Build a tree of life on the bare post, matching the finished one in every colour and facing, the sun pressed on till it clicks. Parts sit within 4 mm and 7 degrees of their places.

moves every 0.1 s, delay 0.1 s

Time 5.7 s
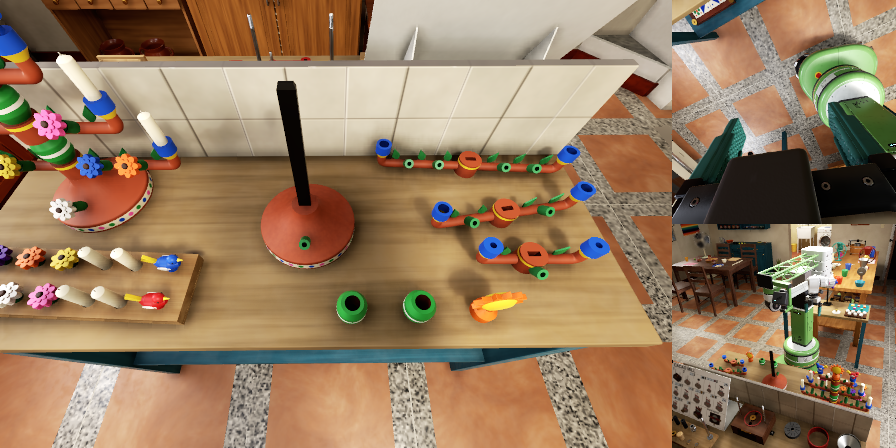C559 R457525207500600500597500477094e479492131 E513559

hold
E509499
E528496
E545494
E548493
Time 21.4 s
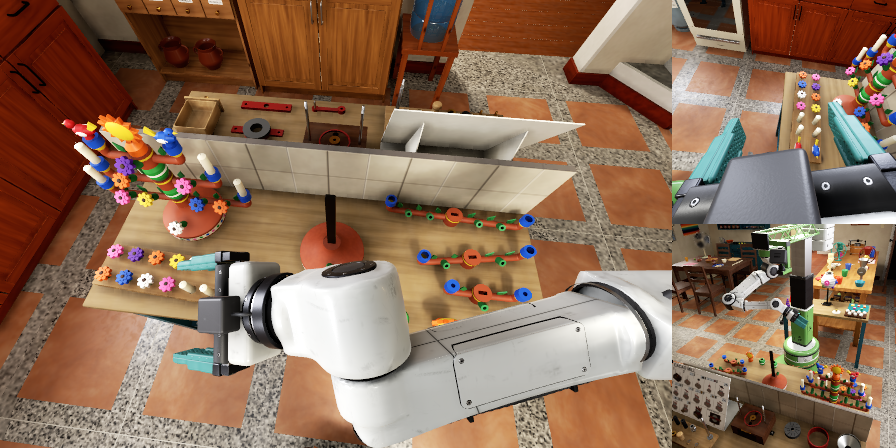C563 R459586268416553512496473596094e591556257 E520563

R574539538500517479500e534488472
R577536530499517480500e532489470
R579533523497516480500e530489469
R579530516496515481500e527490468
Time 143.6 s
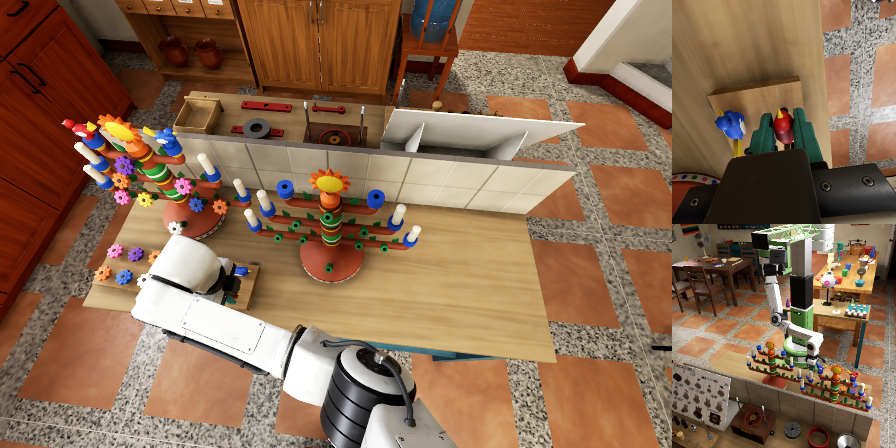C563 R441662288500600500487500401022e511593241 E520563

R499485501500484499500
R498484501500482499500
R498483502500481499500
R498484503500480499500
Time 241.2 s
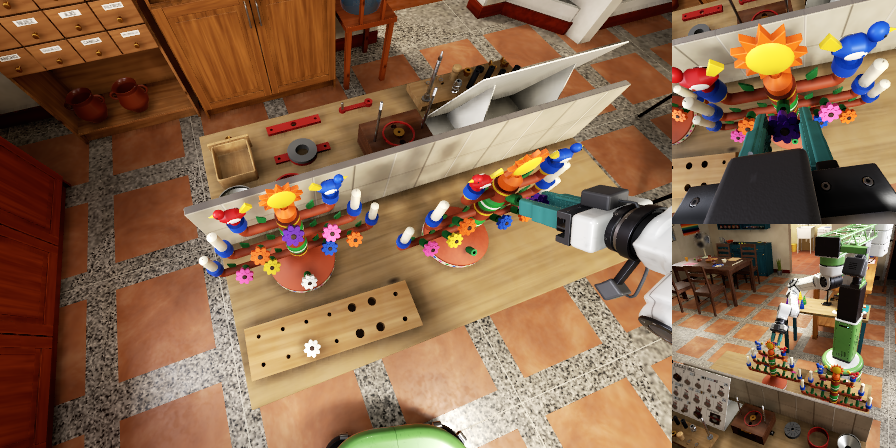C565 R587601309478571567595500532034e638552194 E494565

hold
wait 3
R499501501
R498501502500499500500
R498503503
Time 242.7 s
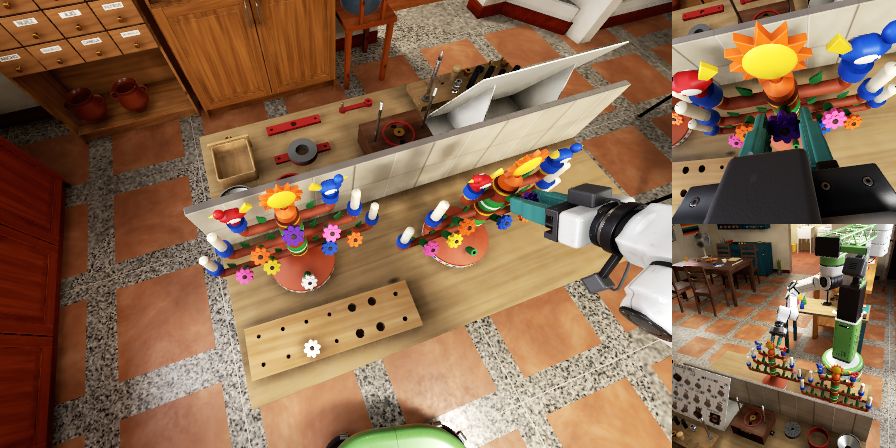C565 R585604312477571567594500533034e637556197 E494565

hold
hold
R500500500500500499512
hold
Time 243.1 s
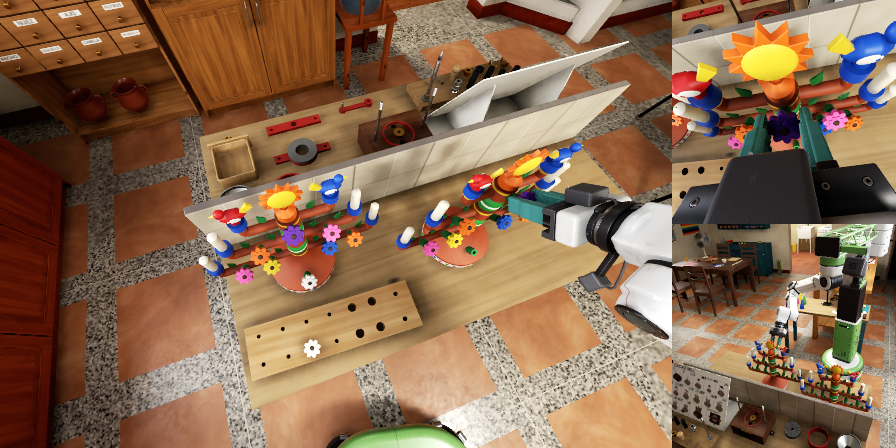C565 R585605312477570567594500533034e637556197 E494565

R500500500500500500500
hold
hold
R501495496
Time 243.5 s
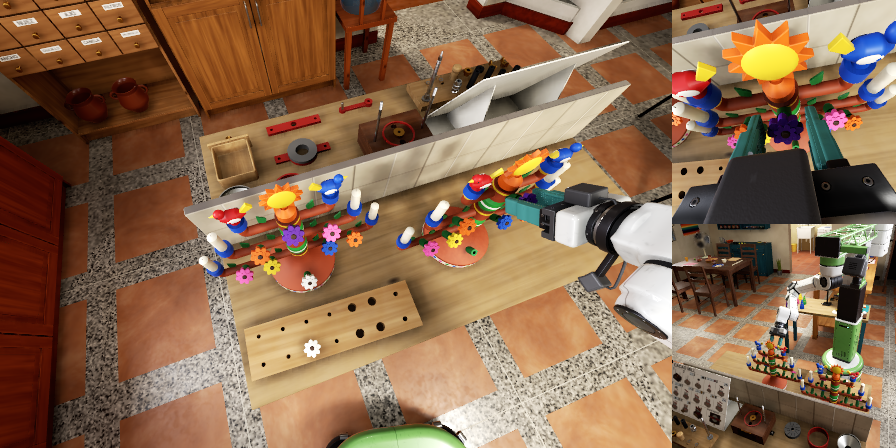C565 R585605312477571567594500533046e637556197 E494565

R503489490
R505488487498500500500
R506492487496499499500
R509503486492497497500
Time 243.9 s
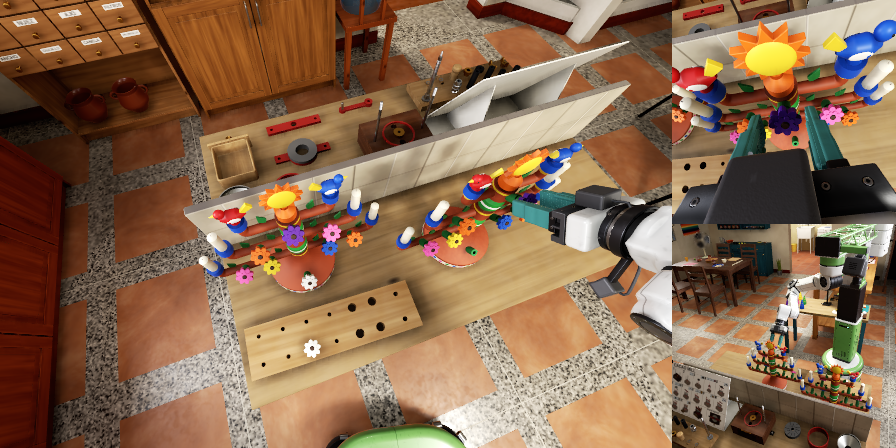C565 R586602309477571566594500533046e638553194 E494565

R514516482488494496500
R514528480486491494500e514457518
R511537480485490493500e511466525
R501543482485490493500
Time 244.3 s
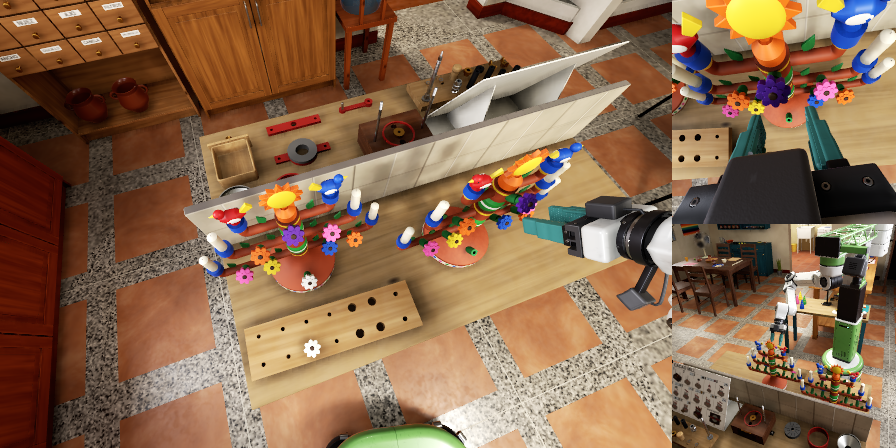C565 R591607302477581553592500540046e643538197 E494565

R489547483485491492500
R476544484485493492500
R464539486486495492500
R456531487488498493500
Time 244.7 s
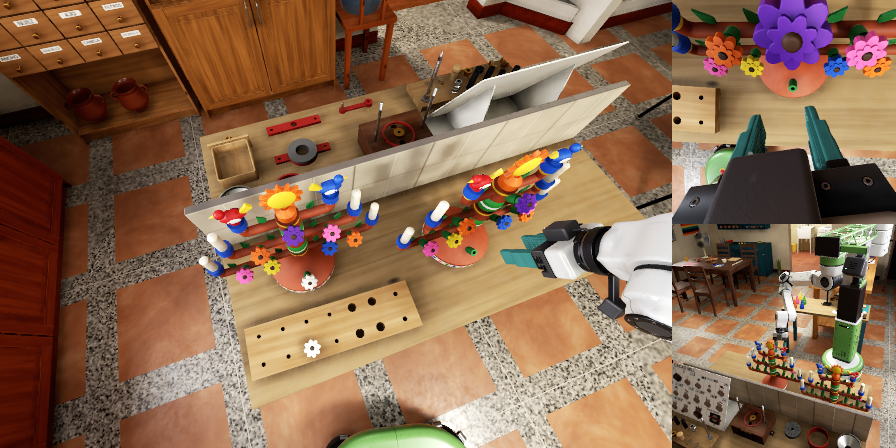C565 R588626295481593532586500552046e644538212 E494565

R451524489491500493500
R448518490492502494500
R446514490493503496500e475536543
R445510489494504497500
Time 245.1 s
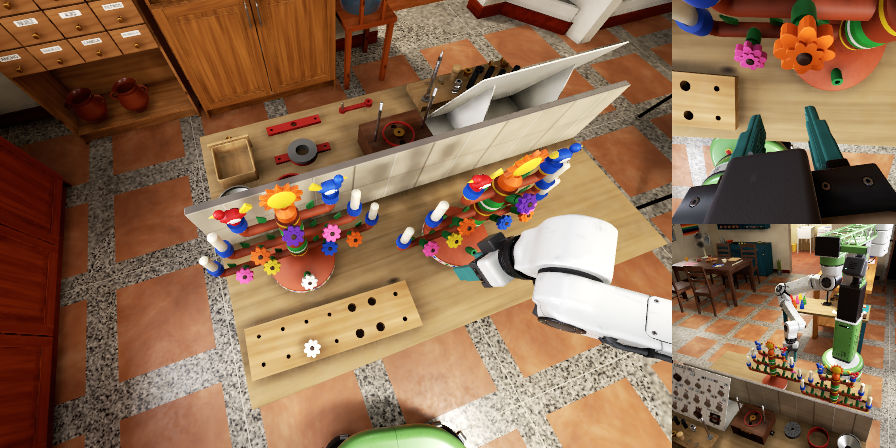C565 R568637290490598517585500552046e638553229 E494565

R445506488494505497500
R444504488495505497500
R445503487495505497500
R445501485496505498500
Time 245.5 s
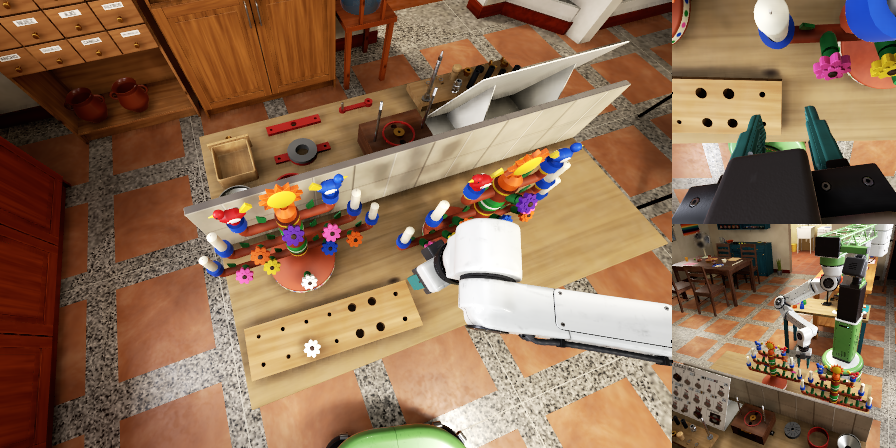C565 R545640285495599509588500547046e624568245 E494565

R446500483496506498500
R446499481497506499500
R446499479497506499500
R448499476498506499500
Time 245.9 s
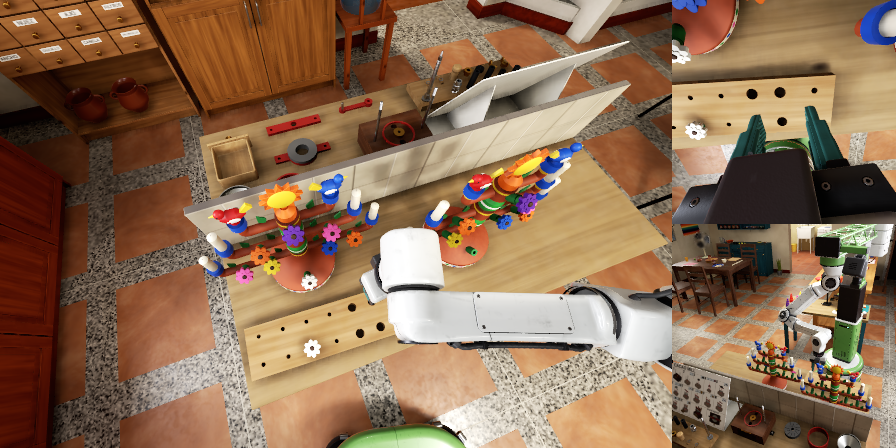C565 R522641279498600504592500539046e606582255 E494565

R450499473498505499500e451525505
R453501469498505500500e454520503
R456506465499504500500e458512507
R464514463499503500500e466510503
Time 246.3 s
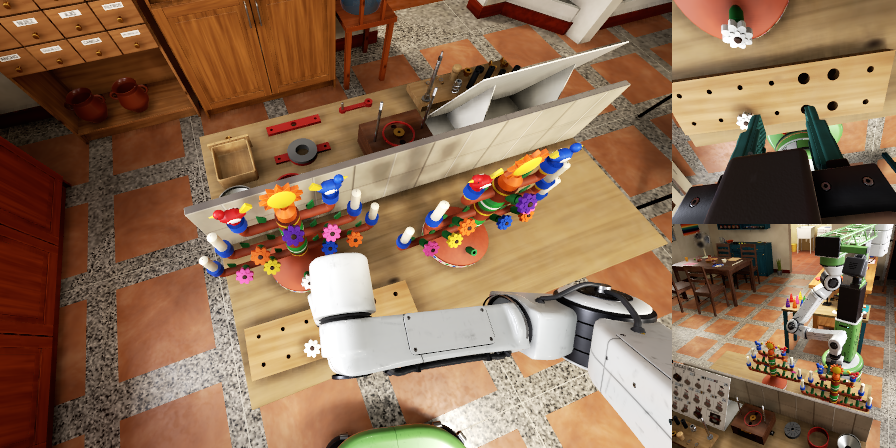C565 R501641267500600500595500532046e585593257 E494565

R474524465
R485528473
R493525485
R498517495
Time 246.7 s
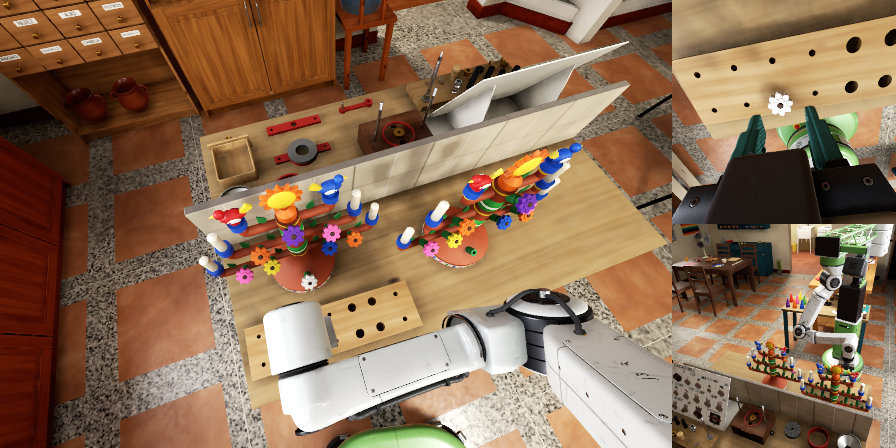C565 R489649254501600500596499529046e574598256 E494565

hold
hold
hold
hold
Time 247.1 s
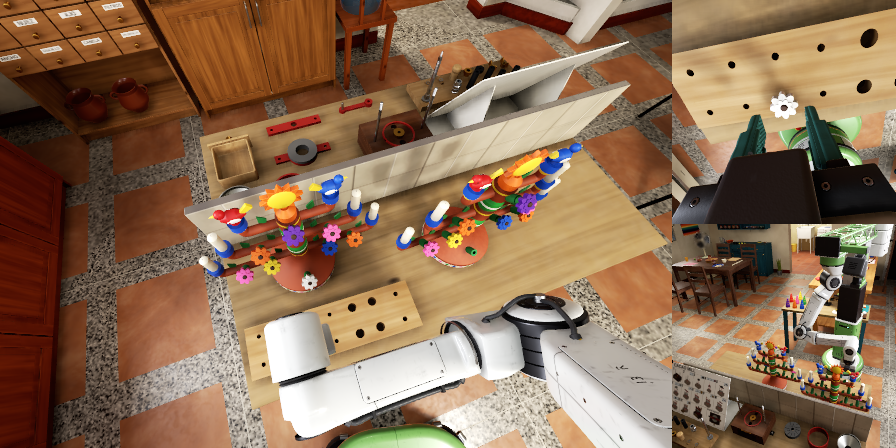C565 R489654252500600500596500529046e574598255 E494565

R500507500500501500500
R500514500
R500517499
R501517500
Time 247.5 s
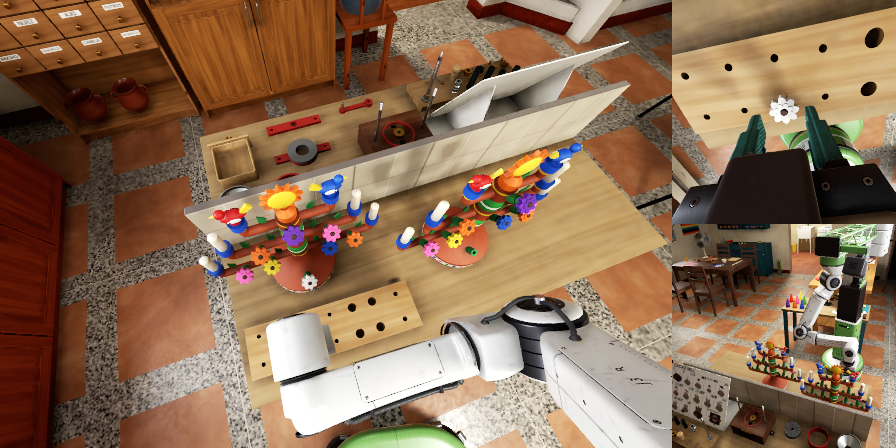C565 R489658252500600500596500528046e574599254 E494565

R500517500
R500516500
R500512499
R500508500
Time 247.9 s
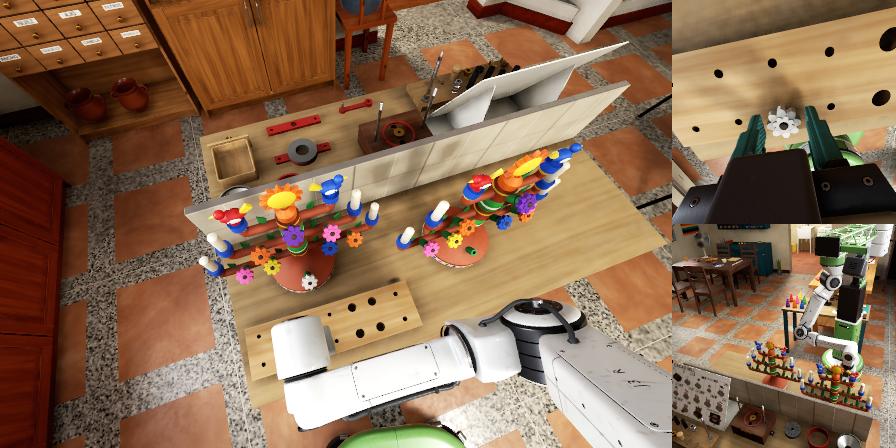C565 R489665252500600500596500528046e574599254 E494565

R500504500
hold
R500500500
R500500500500500500483
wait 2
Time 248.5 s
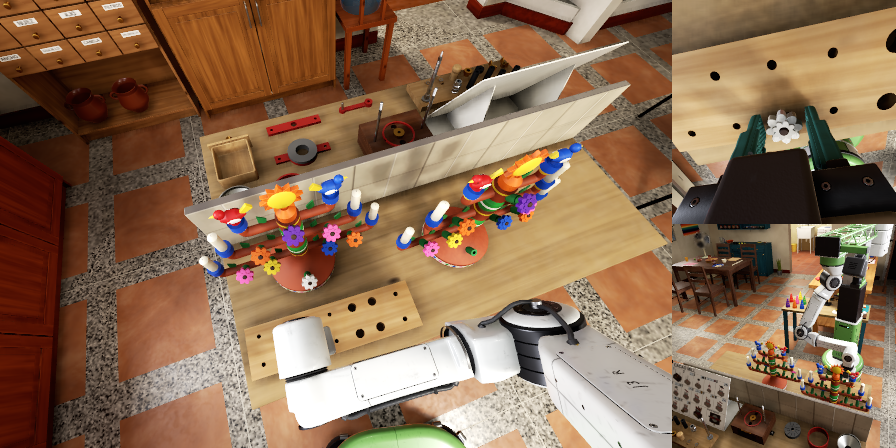C565 R489666252500600500596500528046e574599253 E494565

hold
hold
hold
R500498500
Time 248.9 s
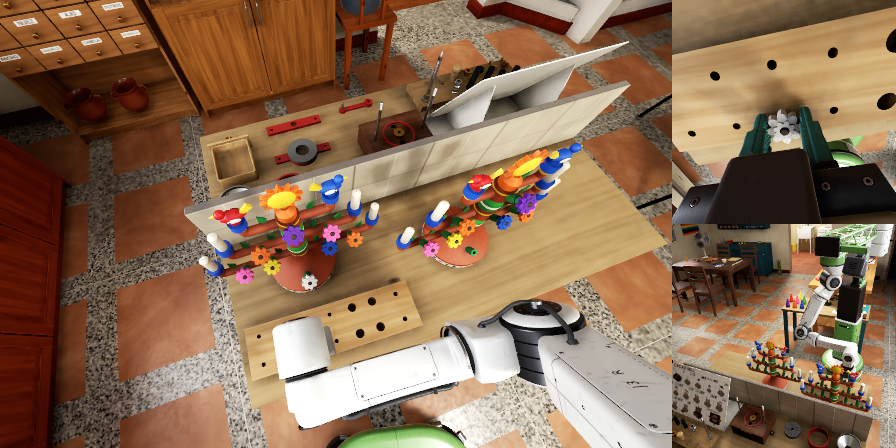C565 R489666252500600500596500528034e574599253 E494565

R500493500500500500494
R500486500
R500481500501500500500
R500477502502500501500
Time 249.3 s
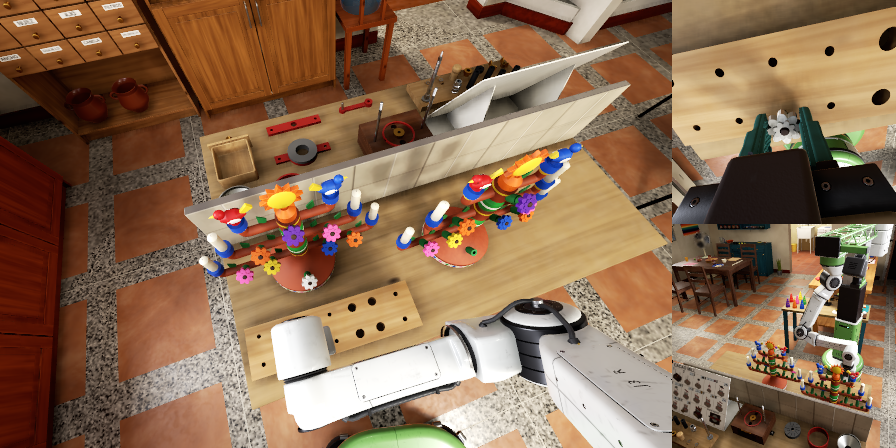C565 R489662252500600500596500528034e574599254 E494565

R502468507503498501500
R505461513502497500500
R512465524500495499500e510487518
R520474533497493499500
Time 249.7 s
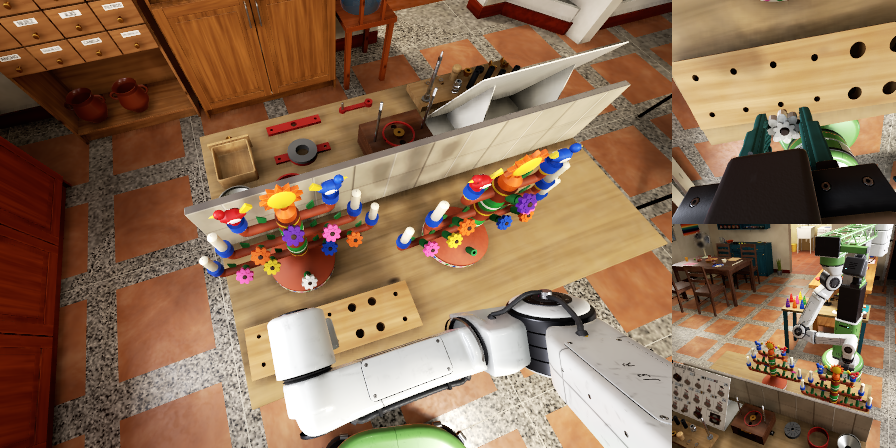C565 R490649256499600503595500531034e575597256 E494565

R531484538496492498500
R538490537495492498500
R544494533496493498500
R548495530497495499500
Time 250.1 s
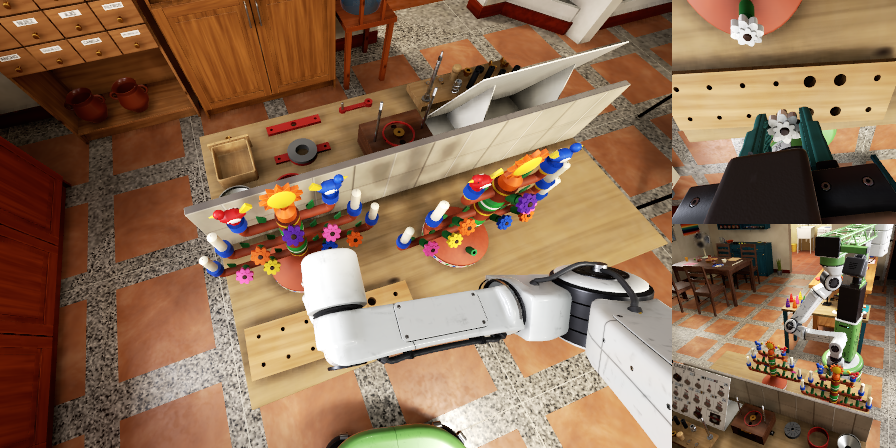C565 R504643271501600497591500542034e586589263 E494565

R551494525499496499500
R552493522500496500500
R552491519501496500500e544470489
R553490517502497501500e544469484
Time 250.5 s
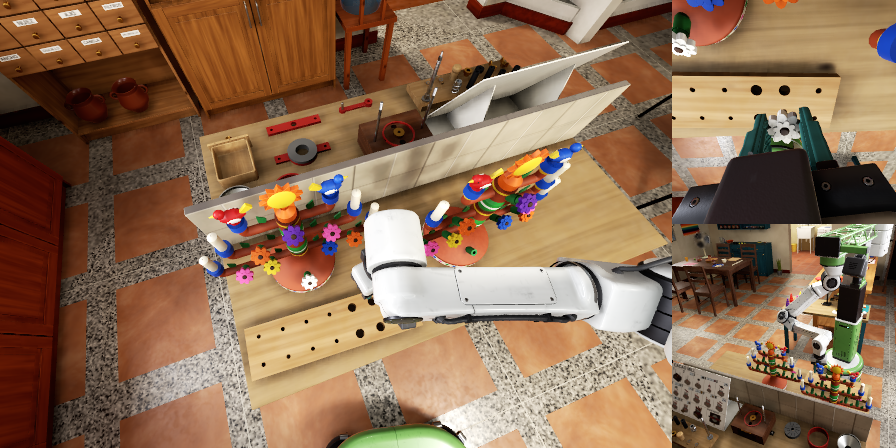C565 R525640282502600496588500547034e604578262 E494565

R553489515503499501500
R553489512504499502500
R553488511506500503500
R554487510507500504500
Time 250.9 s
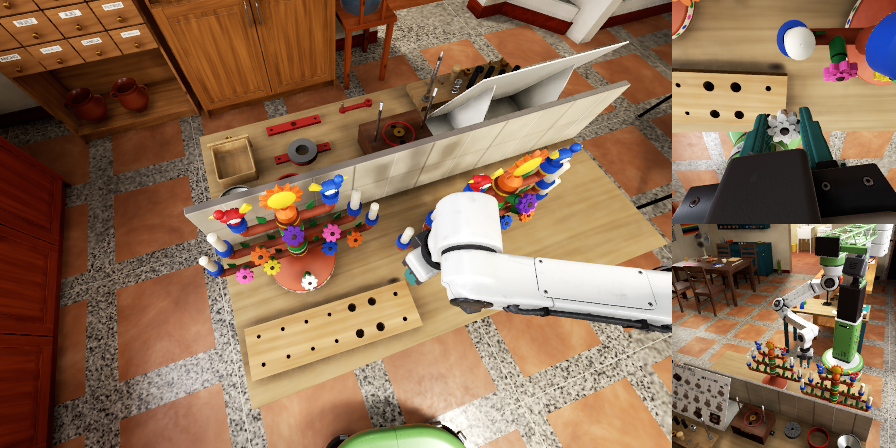C565 R547636287499600501587500550034e622566253 E494565

R554487508508501504500
R554488507509501505500
R554489507511502506500
R553491507514503507500e518479435
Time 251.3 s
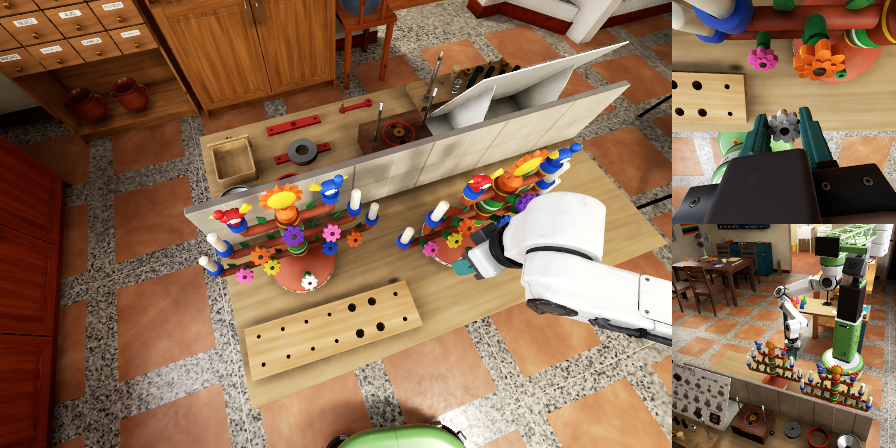C565 R569631291493599513587500548034e636555232 E494565

R550496506516504508500
R545501505516505508500
R535508505517505508500
R525516506517505508500
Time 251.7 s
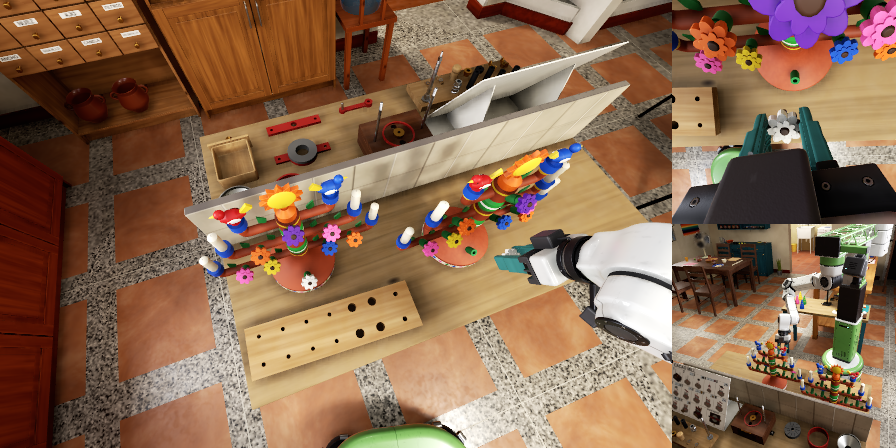C565 R590630293483592535590500543034e641549205 E494565

R514527509518505508500
R504536511517506507500
R493542512515505506500
R486543512512504504500
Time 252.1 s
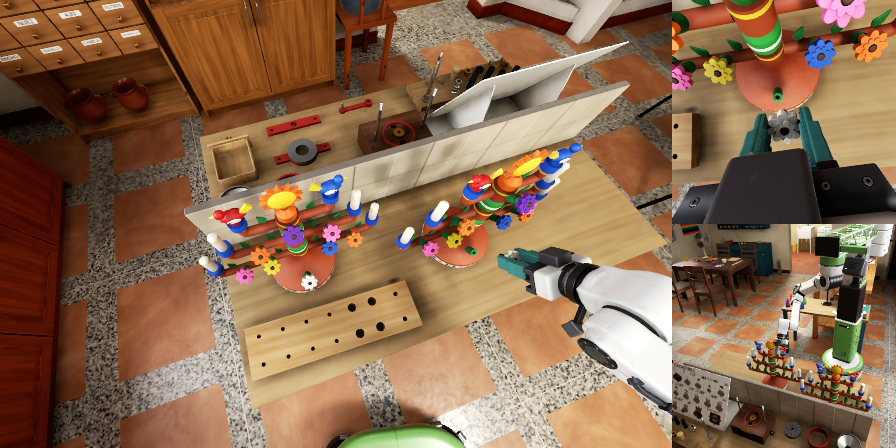C565 R594642297478579558593500536034e632563188 E494565

R486535511508503503500
R489523509505502502500
R495511505
hold
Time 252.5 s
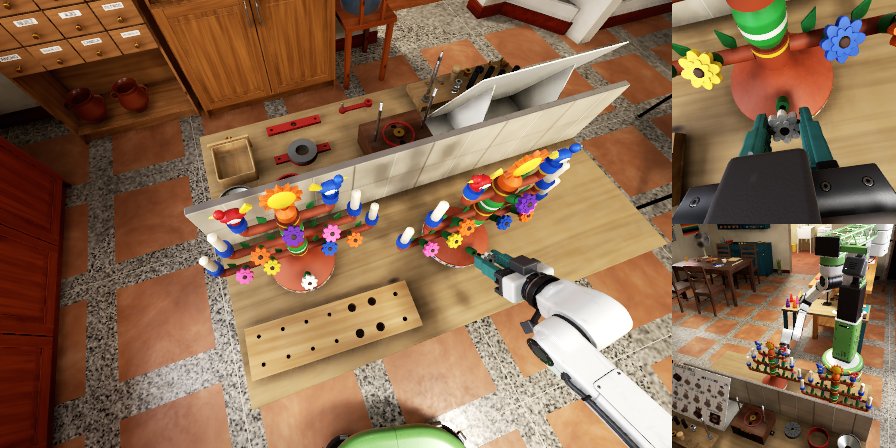C565 R589655301477571567594500533034e618580185 E494565

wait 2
R499500500
R499502502
R499503503
R499503504
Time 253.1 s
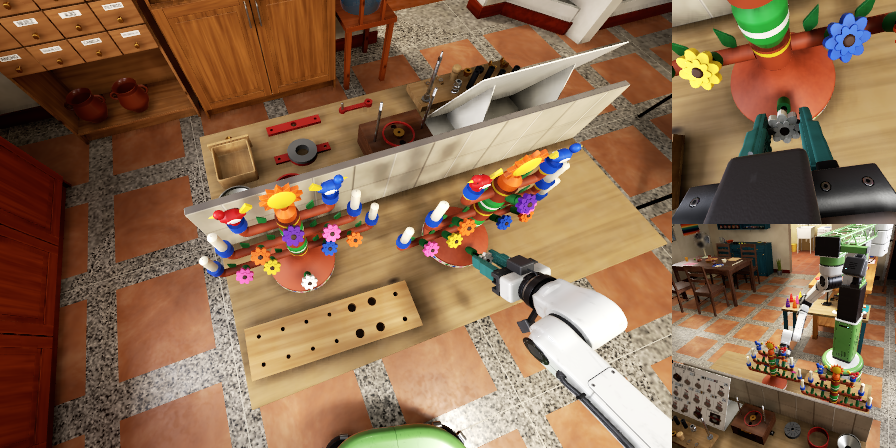C565 R589655302477571567594500533034e617581185 E494565

R498503503
R498504504
R499504504
R499504504
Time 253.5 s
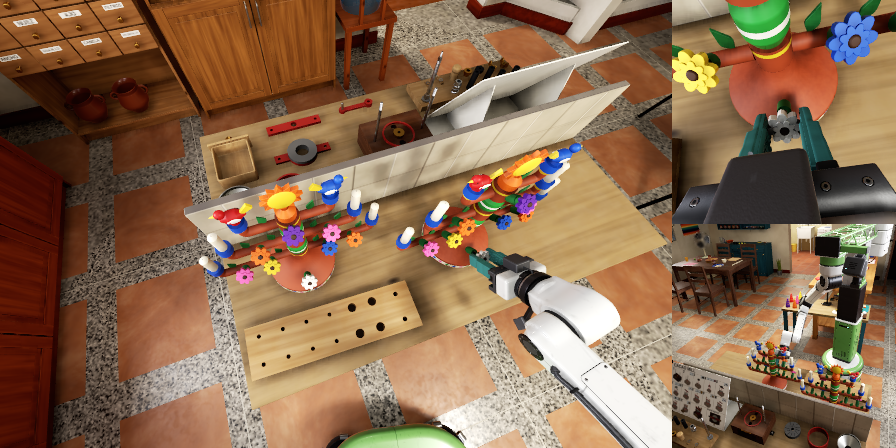C565 R588657303477571567594500533034e616583187 E494565

R498504503
R498504504
R499503503
hold
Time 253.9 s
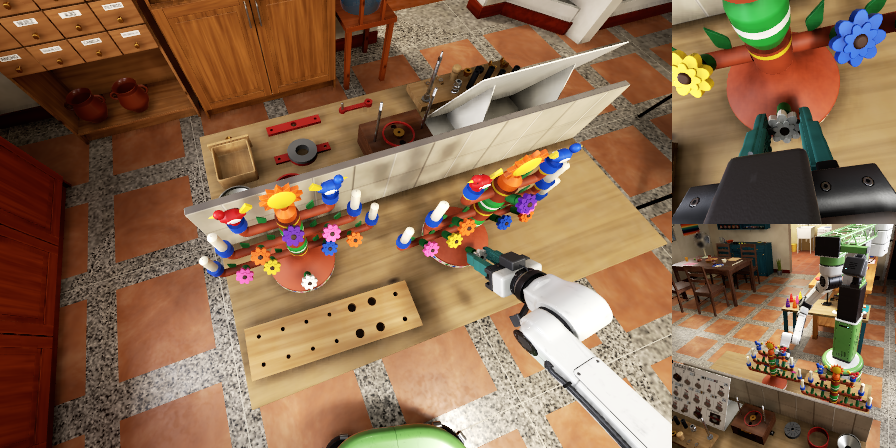C565 R588659305477571567594500533034e616584189 E494565

R500500500
hold
hold
R500500500499500500512
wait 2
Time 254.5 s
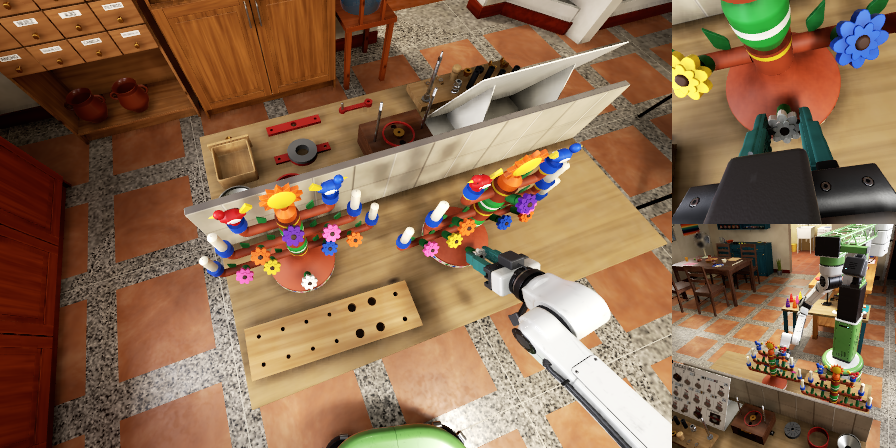C565 R588659305477571566594500533034e616584189 E494565

hold
R501498499
R502493494
R505488489500500500540
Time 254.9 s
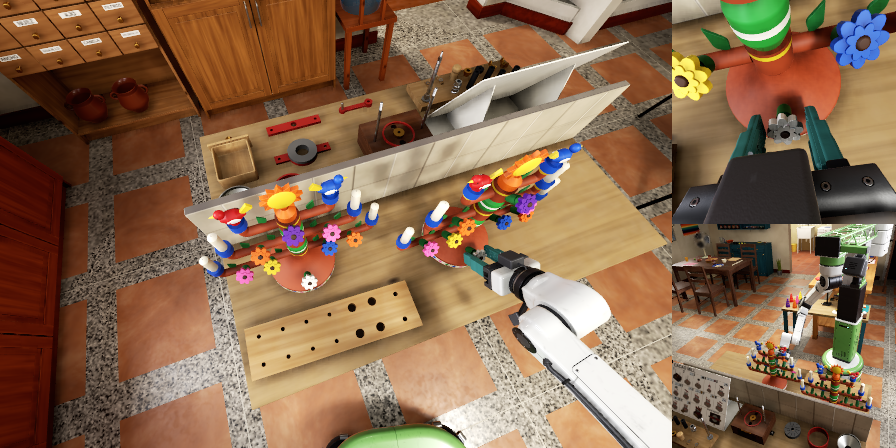C565 R588659305477571566594500533046e616584189 E494565

R508483489500501499540
R513480492499501499539
R520474498497502499500
R527469500495503499500
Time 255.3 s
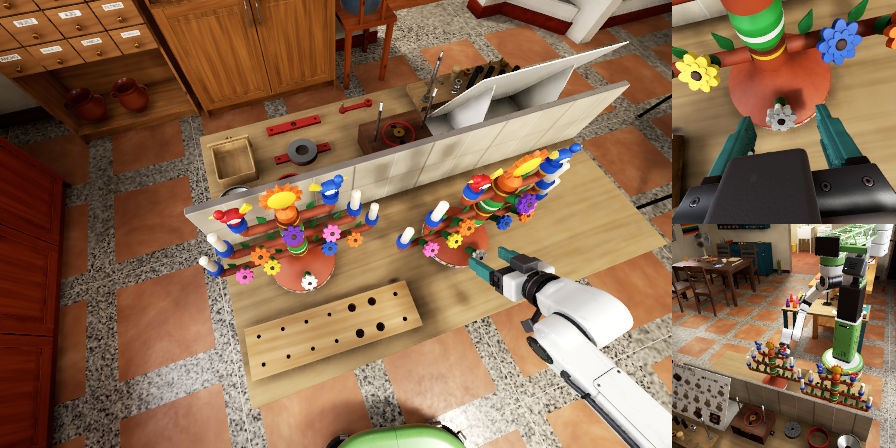C565 R591653301478572566595500532073e619579185 E494565

R529470496496503499500
R526474488
R521480476502499501500
R516485469505497501500
